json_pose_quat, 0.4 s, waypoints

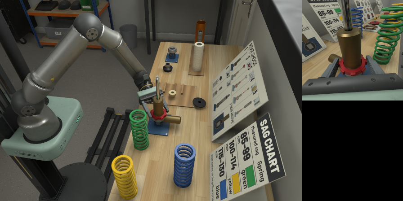R 531 149 77, 55 -77 -33, -81 -58 0, 73. Camera 667 -542 800, -17 72 -68, 98 19 -4
{"arm": {"position": [0.531, 0.149, 0.077], "rotation": [0.266, 0.724, -0.374, 0.516], "gripper": 0.073}}

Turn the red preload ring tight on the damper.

{"arm": {"position": [0.531, 0.148, 0.077], "rotation": [0.295, 0.701, -0.415, 0.500], "gripper": 0.060}}
